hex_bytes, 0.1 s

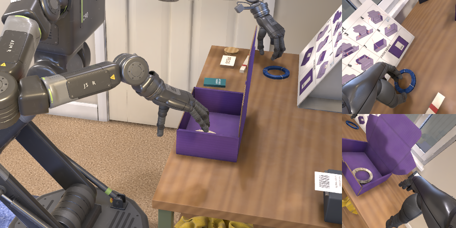R 44 749 1216, 13 99 2, 97 -14 19, 95, tips 15 -8 124, 21 102 126, 4 102 126, -13 102 121, -28 100 105. L 369 835 1871, -1 100 0, -74 -1 68, 36, tips 15 -21 124, 24 -73 126, 6 -73 125, -10 -40 66, -21 -39 59. Base. Camera 1662, 1 50 86, 100 -2 0

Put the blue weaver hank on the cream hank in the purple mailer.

8008008008008008000378008008008008008008008008008008008008008008008008008008008008009EF800800800800800800800800800800800800800800800800800800
